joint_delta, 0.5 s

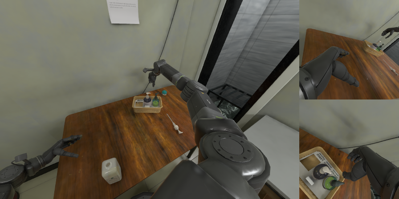R joints 75 54 -58 47 61 -60 13, 613 -582 239, 1 -3 -100, 93 -37 2, 48, tips 15 15 124, 21 79 125, 4 78 125, -13 79 122, -28 81 109. L joints 40 26 -42 64 111 -52 -7, 533 55 115, -34 -84 -42, -93 37 0, 96, tips 15 12 123, 21 -103 125, 4 -106 126, -12 -107 122, -27 -103 103. Torso joints 321. Base. Head -42 38. Camera 67 -55 674, 57 -53 -63, -67 -74 2

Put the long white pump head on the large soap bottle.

R500505498518495494513500t500500500i500500500m500499500r500500500l500500500 L497504504501504496496500t500500500i500497499r500501500l500498499 B518399502
